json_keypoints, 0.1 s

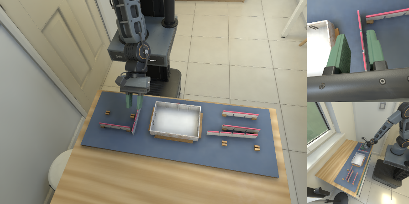R 491 143 107, 72 3 -70, 5 -100 0, 27. Base. Camera 809 346 684, -50 -20 -84, -23 97 -9
{"arm": {"points": [405.4, 139.2, 191.1, 490.2, 166.7, 107.4, 492.3, 119.4, 107.4]}, "base": [0.0, 0.0, 0.000]}

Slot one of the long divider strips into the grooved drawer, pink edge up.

{"arm": {"points": [404.1, 137.1, 149.9, 489.3, 159.9, 66.3, 491.0, 122.4, 66.3]}, "base": [0.1, 0.0, 0.000]}
